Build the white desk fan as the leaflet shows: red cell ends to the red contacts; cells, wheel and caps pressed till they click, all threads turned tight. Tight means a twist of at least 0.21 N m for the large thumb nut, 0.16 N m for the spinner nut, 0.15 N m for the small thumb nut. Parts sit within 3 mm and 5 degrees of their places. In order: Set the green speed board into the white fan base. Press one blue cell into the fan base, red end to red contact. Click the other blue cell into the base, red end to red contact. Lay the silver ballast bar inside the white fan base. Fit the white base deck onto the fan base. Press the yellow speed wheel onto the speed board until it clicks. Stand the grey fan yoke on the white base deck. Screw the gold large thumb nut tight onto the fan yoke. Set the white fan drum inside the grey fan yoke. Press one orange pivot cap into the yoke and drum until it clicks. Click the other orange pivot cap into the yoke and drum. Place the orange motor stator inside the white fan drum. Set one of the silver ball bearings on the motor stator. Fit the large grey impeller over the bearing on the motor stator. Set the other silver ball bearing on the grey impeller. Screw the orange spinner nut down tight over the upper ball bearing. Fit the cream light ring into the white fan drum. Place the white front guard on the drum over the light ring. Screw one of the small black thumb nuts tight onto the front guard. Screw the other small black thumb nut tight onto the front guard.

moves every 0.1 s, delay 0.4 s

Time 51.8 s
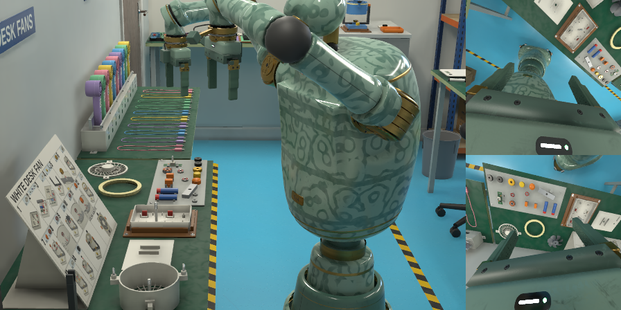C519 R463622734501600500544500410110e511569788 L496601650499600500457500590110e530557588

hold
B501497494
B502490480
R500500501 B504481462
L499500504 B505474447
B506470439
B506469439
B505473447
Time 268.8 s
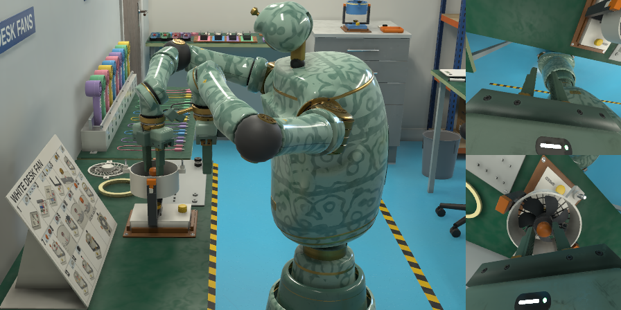C519 R451665679501600499583498445036e460597750 L488643629500600500500500600026e516600564

R500500501500445500500
R501500500500446500500
R501500500500445500500
R501500500500445500500
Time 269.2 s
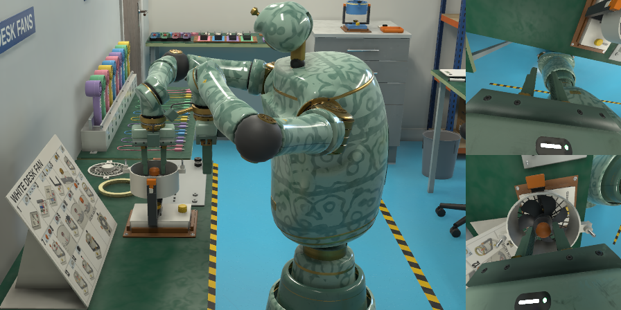C519 R452665679501600499599499511036e459605751 L488643629500600500500500600026e516600564

R500500500500445500500
R500500500500445501500
R501500500500446501500
R501500500501446500500e501520495
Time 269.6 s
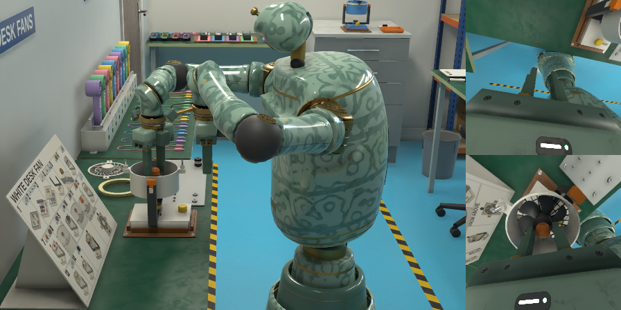C519 R452665679501600499552500585036e458613751 L488643629500600500500500600026e516600564

R501500500501457500500
R501500500500478500500
hold
hold
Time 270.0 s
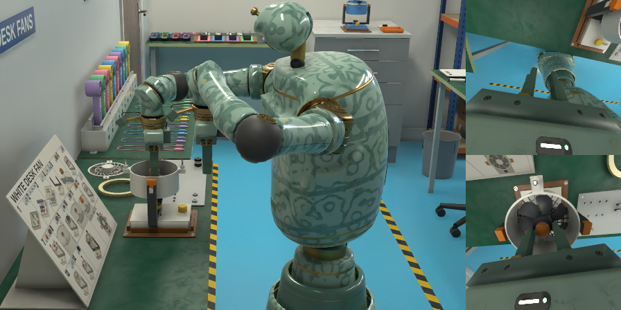C519 R452665679501600499475501597036e459621751 L488643629500600500500500600026e516600564

R500499500500500500464
hold
hold
hold
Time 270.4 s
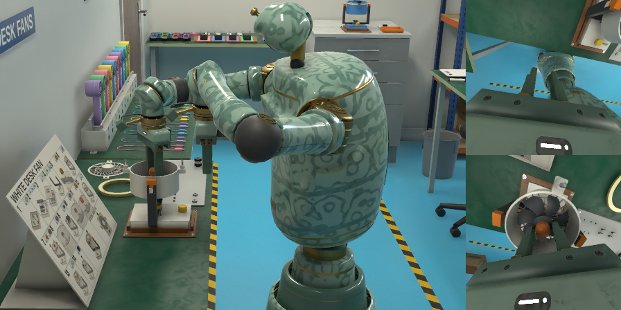C519 R452665679501600499447501585036e459625749 L488643629500600500500500600026e516600564

R500500500500505501500
R500501500500512501500
R500501500500525500500
R500501500500541500500
R500501501500551500500
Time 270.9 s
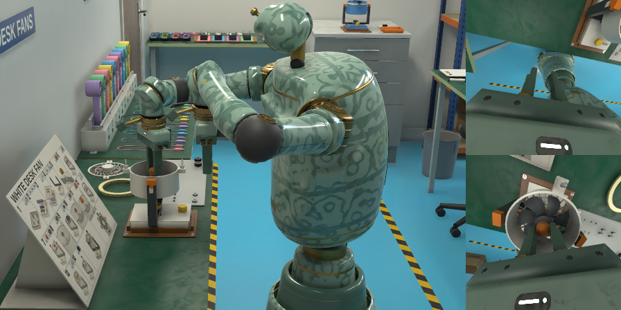C519 R452665679501600499447501585027e459625749 L488643629500600500500500600026e516600564

R500501501500555500500e499484503
R500501501500556500500
R500501501500555500500
R500501501500556500500
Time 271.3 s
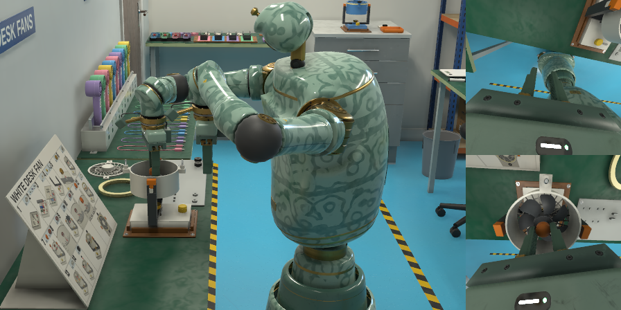C519 R452665679501600499480501598027e459621750 L488643629500600500500500600026e516600564

R500500501500556500500
R500500501500556501500
R500500502500555501500
R500500502500555500500e502485499
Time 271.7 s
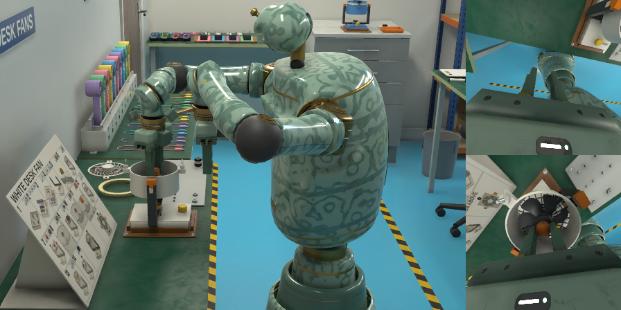C519 R452665679501600499556500583027e458614751 L488643629500600500500500600026e516600564

R500500502500556500500
R500500502500556500500
R500500502500555500500
R500500501500555500500
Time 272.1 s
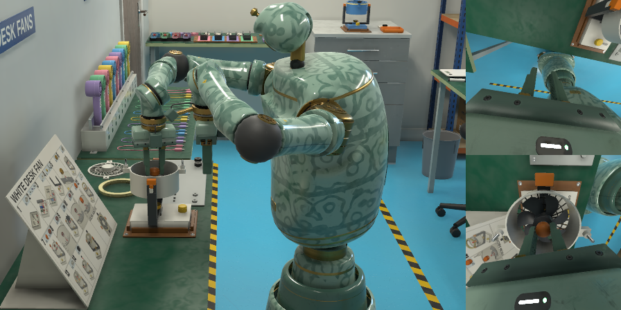C519 R452665679501600499596500526027e459605751 L488643629500600500500500600026e516600564

R501500501500555500500
R501499501500556500500
R501499501500555500500
R501499501500555500500
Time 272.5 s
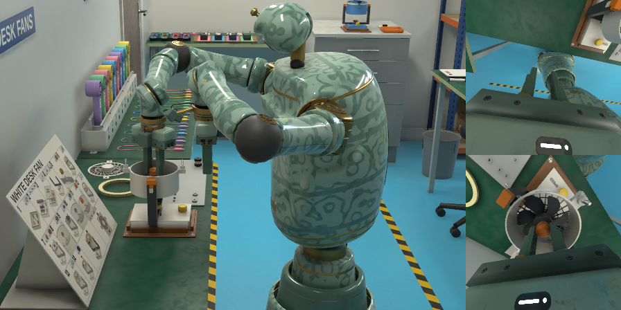C519 R452665679501600499585499448027e460598750 L488643629500600500500500600026e516600564

R501499501500555500500
R501499501500556500500
R501499500500555500500
R501499500500555500500
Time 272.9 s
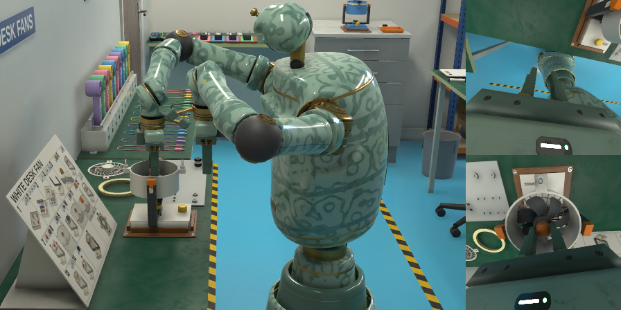C519 R452665679501600499511499401027e463589748 L488643629500600500500500600026e516600564

R501498500500555500500
R500498500500543501500
R500498500500522501500
hold
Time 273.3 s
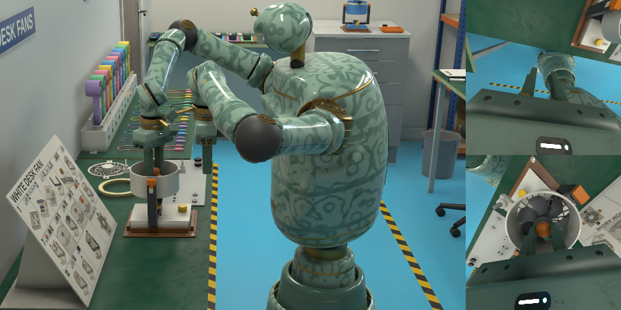C519 R452665679501600499436500423027e466581744 L488643629500600500500500600026e516600564

hold
R500499500500499500510
hold
R501499500500499500500
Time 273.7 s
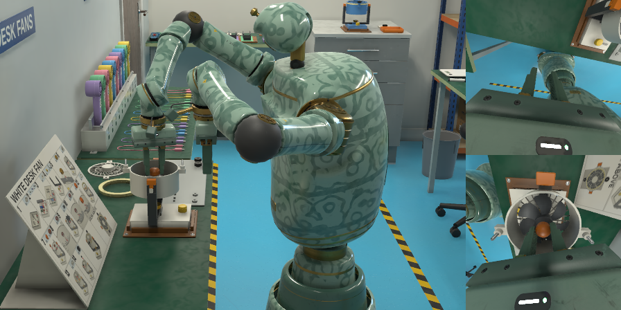C519 R452665679501600499404501471027e470574740 L488643629500600500500500600026e516600564

R501499500500492500500
R501499501500483500500
R500500501500468500500
R500500500500455500500
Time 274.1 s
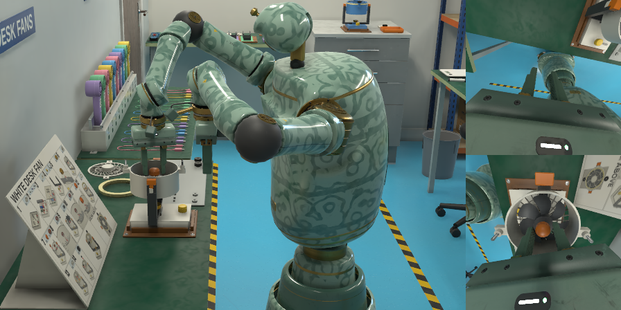C519 R452665679501600499404500472037e470574740 L488643629500600500500500600026e516600564

R500500500501449500500
R501500501501447500500
R501500500500448500500
R501500500500448500500
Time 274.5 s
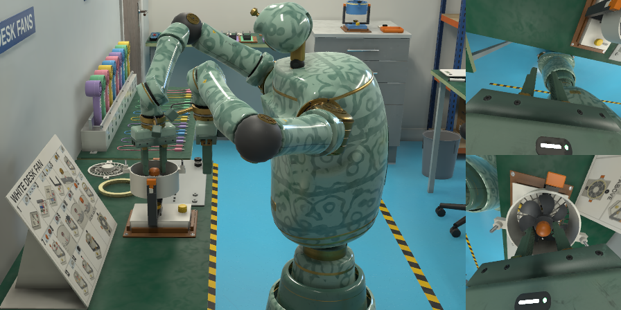C519 R452665679501600499410500456037e468577742 L488643629500600500500500600026e516600564

R500500500500448500500
R500500501500447500500
R500500501501448500500
R501500500501447500500
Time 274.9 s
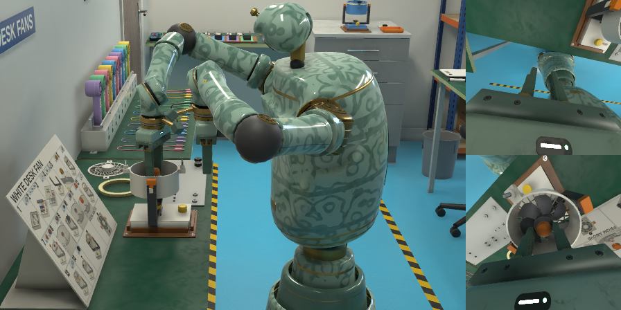C519 R452665679501600499465500406037e464586747 L488643629500600500500500600026e516600564

R501500500500448500500
R501500500500448500500
R501500500500448500500
R501500500500448500500
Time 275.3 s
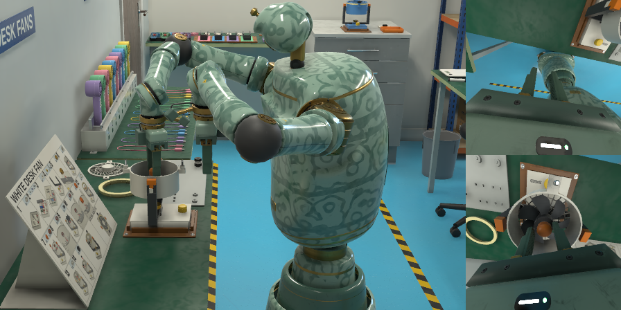C519 R452665679501600499540499408037e461594750 L488643629500600500500500600026e516600564

R500500500500448500500
R500500500500447500500
R501500500500448501500
R501500500500447501500
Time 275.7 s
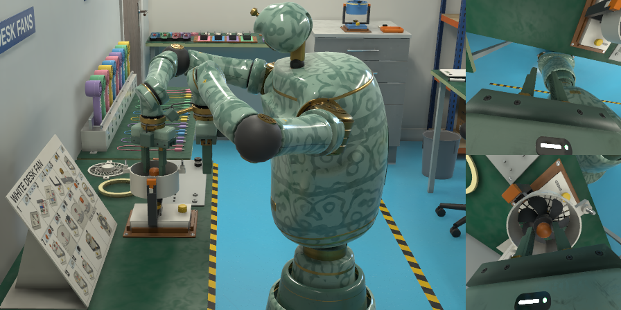C519 R452665679501600499593499462037e459602751 L488643629500600500500500600026e516600564

R501500500501447500500
R501500500501447500500
R501500500500447500500
R501499500500447500500
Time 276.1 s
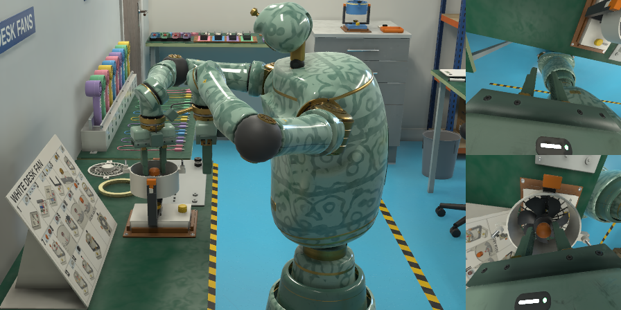C519 R452665679501600499589500545037e459610752 L488643629500600500500500600026e516600564

R501499500500448500500
R500500500500451500500
R500500500500469500500
R501500500500488501500
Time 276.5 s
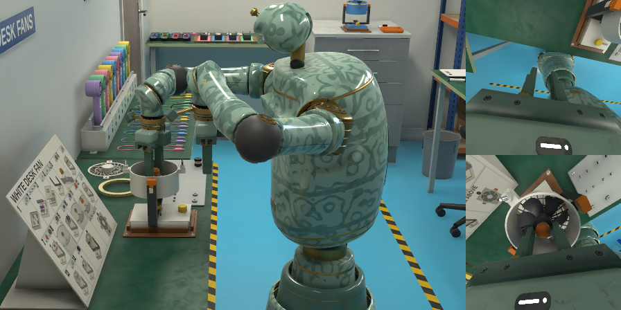C519 R452665679501600499531500595037e458617751 L488643629500600500500500600026e516600564

hold
R500499501500500500463
R500499501
hold
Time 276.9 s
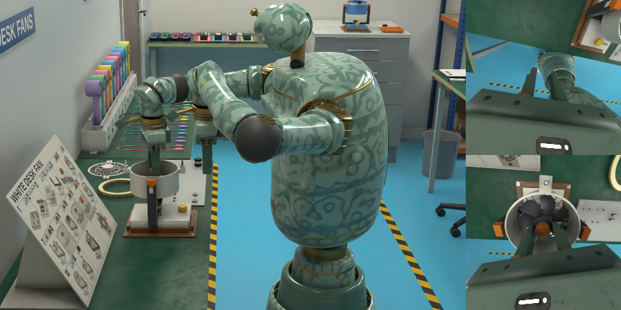C519 R452665679501600499468501595037e459623750 L488643629500600500500500600026e516600564

hold
R500500500500502500500
R500501500500508500500
R500501501500517500500
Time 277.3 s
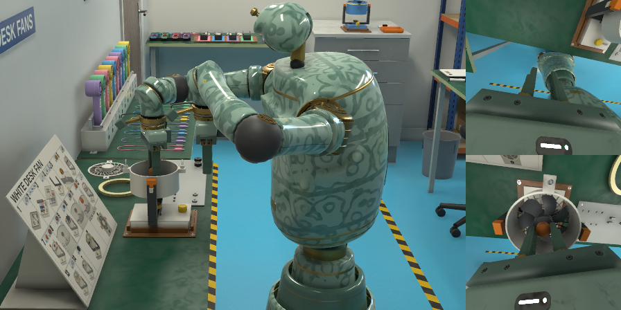C519 R452665679501600499466501594027e459623750 L488643629500600500500500600026e516600564

R500501501500533500500e500493503
R500501501500547500500
R500501501500553501500
R500501501500553501500
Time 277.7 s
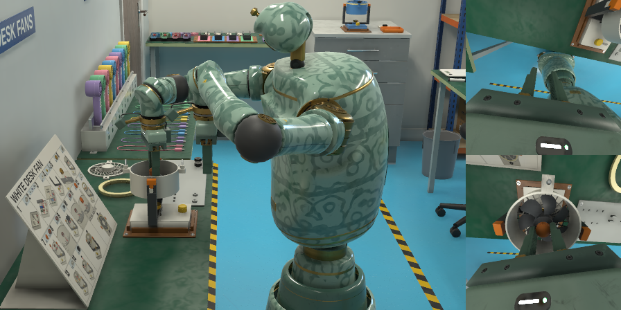C519 R452665679501600499470501595026e459623750 L488643629500600500500500600026e516600564

R500501501500554500500
R500501501499555500500
R500501501499554500500
R500501501500554500500e501485501
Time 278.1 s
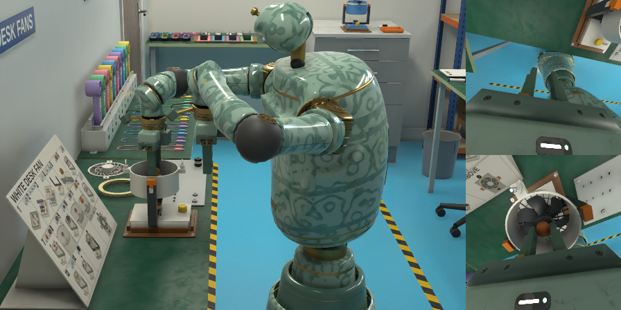C519 R452665679501600499529500596026e458617751 L488643629500600500500500600026e516600564

R500501501500554500500
R500500501500553500500
R500500501500554500500
R500500501500554500500
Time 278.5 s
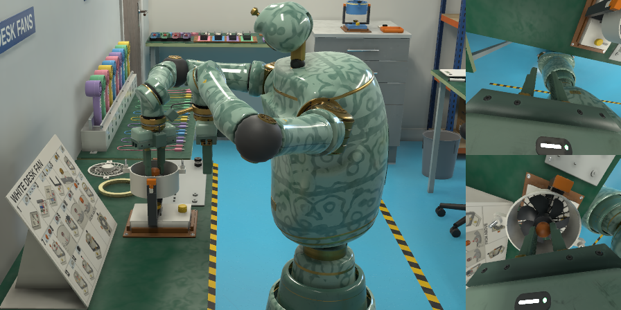C519 R452665679501600499583500555026e459609751 L488643629500600500500500600026e516600564

R500500501500554500500
R500500501500554500500
R500500501500554500500
R500500501500554500500
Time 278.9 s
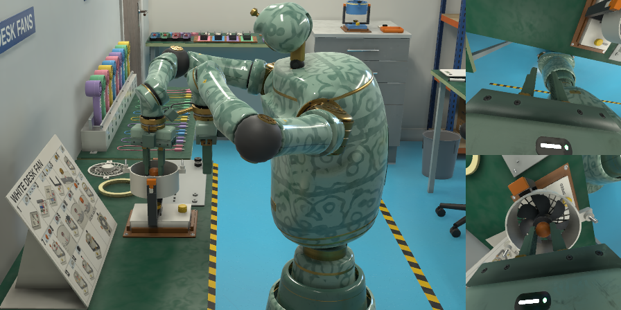C519 R452665679501600499596499471026e459601751 L488643629500600500500500600026e516600564

R500500501500553500500
R501499501500553501500
R501499501500554501500
R500499500500555500500
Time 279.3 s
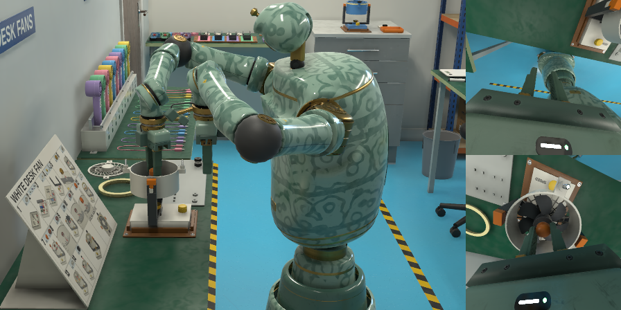C519 R452665679501600499547499412026e461593749 L488643629500600500500500600026e516600564

R500499500500555500500
R500499500499551500500
R500499500499532500500
R500499500499513500500
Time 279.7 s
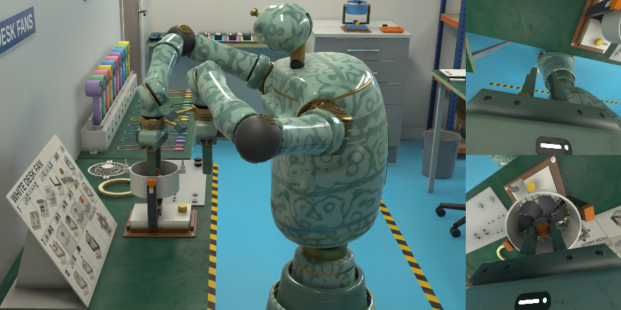C519 R452665679501600499472499404027e464585746 L488643629500600500500500600026e516600564

hold
hold
R500499500500512501500
R500499500500522501500
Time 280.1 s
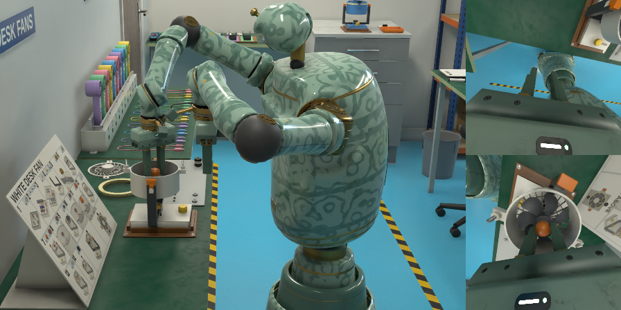C519 R452666679501600499419500441027e468578742 L488643629500600500500500600026e516600564

R501499499500517500500
R501499499500507500500
hold
hold
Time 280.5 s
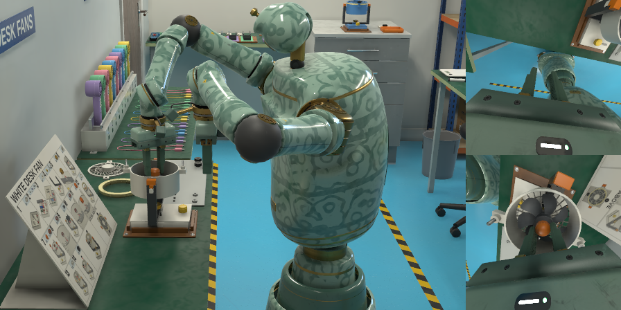C519 R452666679501600499414500448027e468577742 L488643629500600500500500600026e516600564

R500499499500500500510
R500499499500500500509
hold
hold
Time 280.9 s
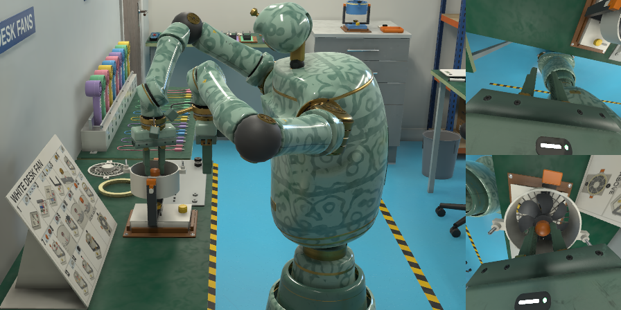C519 R452666679501600499407500462027e469575741 L488643629500600500500500600026e516600564

hold
hold
R501492501
R500483501
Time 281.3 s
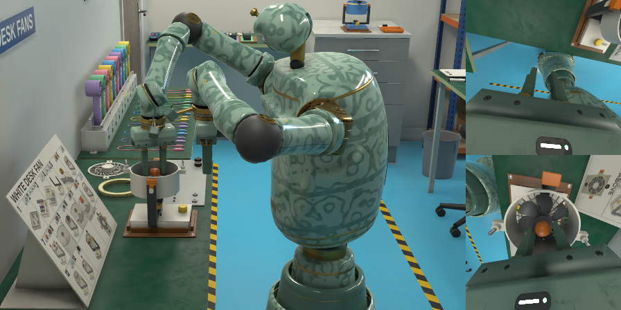C519 R452665679501600500407501462036e469576740 L488643629500600500500500600026e516600564

R497472505500498500500
R493469511500495500500
R484483523500491500500
R476502533500487500500
R471515538500485500500
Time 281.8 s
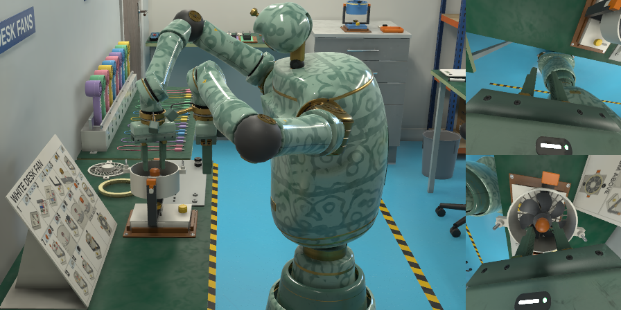C519 R451662679501600500407500462036e470574741 L488643629500600500500500600026e516600564

R471520539500485500497
R473522539501485500500e490530532
R475522540501485500500e492532532
R478522542500485500500e496529531
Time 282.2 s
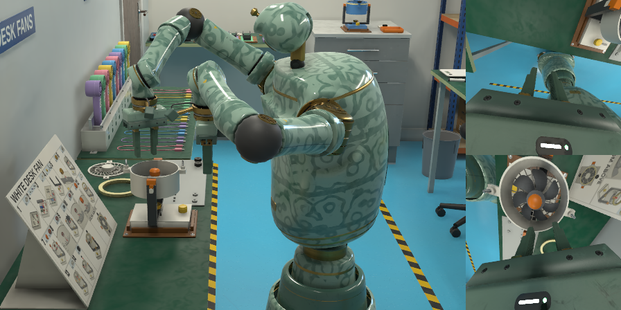C519 R443656690500600499414500448036e470574751 L488643629500600500500500600026e516600564

R480523544500484500500e500526531 Le499501501
R483522544501484501500
R487521545501485501500
R490522546500485500500
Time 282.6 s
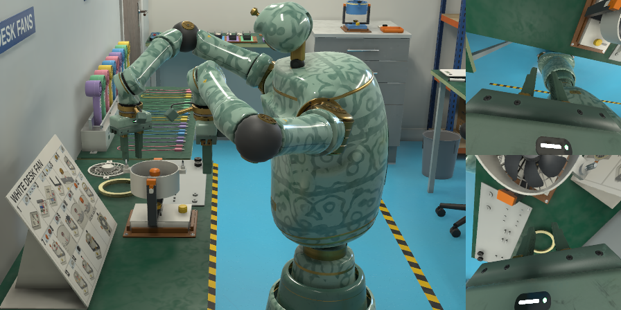C519 R432665706501600499428500431033e466586764 L488643629500600500500500600026e516600563

R492522547500484500497
R494521547501484500500
R495521547501485500500
R496522543500486500500
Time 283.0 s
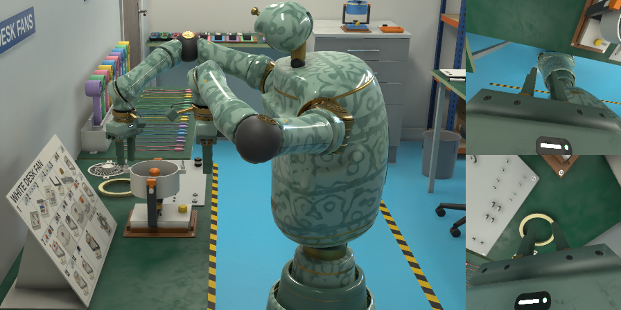C519 R425675725500600499446499416033e467596777 L488643629500600500500500600026e516601564

R497524538500488500500
R498521524501493501500
R499517510500497501500
R500509501
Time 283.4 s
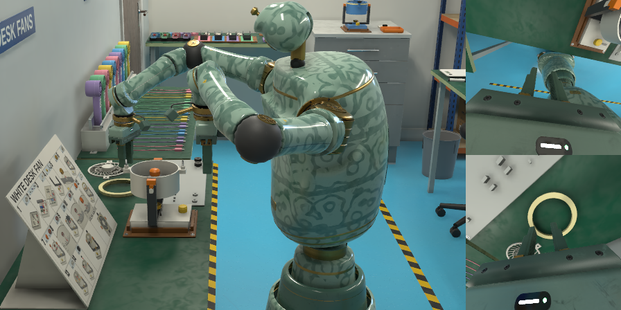C519 R422684745501600499466499406030e472605789 L488643629500600500500500600026e516601564

R500503500
hold
hold
hold
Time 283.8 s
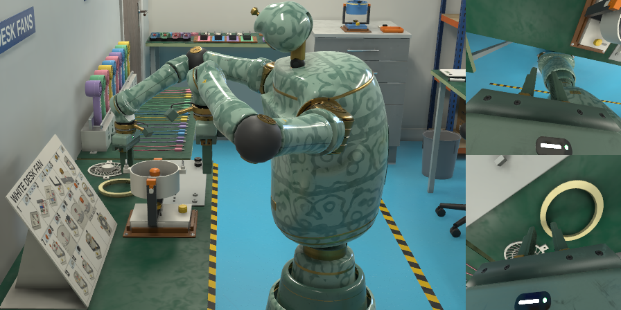C519 R421693753500600499475499403030e475611794 L488643629500600500500500600026e516601564

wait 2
R500503499
R500508499
R501513499501500499500
R501514499
R500513500
R500509501
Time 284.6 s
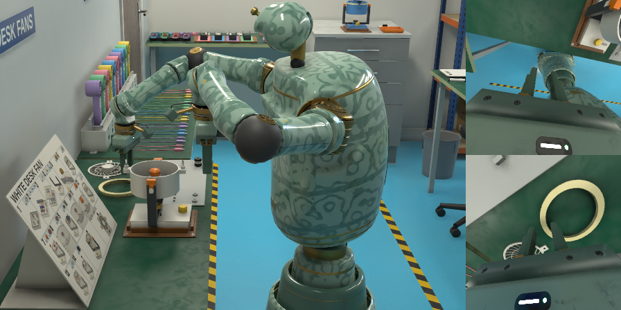C519 R421693753500600499475499403030e474612794 L488643629500600500500500600026e516601564

R501505500
hold
hold
R500499500500499500470
